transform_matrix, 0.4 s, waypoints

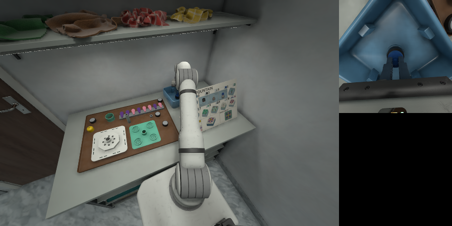R 711 -288 71, 0 1 -100, 57 82 1, 12. Base. Camera -11 120 706, 62 -28 -74, -41 -91 0
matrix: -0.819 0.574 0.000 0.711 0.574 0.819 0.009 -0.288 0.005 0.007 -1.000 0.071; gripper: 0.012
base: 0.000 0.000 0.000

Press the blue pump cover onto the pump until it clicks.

matrix: -0.818 0.574 -0.039 0.710 0.573 0.819 0.033 -0.286 0.051 0.005 -0.999 0.065; gripper: 0.000
